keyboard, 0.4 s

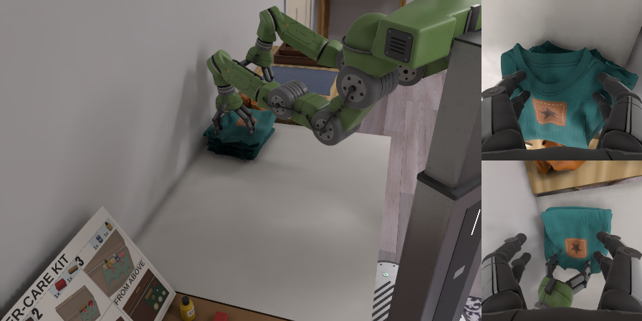R 4 710 1519, -30 95 6, 87 30 -39, 110, tips 18 -63 147, 18 63 147, -18 62 147, -18 -63 147. L -64 825 1388, 13 99 -4, -94 13 30, 111, tips 19 64 147, 18 -63 147, -18 -63 147, -18 63 147. Base. Camera 916, -3 57 82, 100 5 0

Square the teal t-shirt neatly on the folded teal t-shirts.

L> a1 w1 x1 ring 0 2 -1
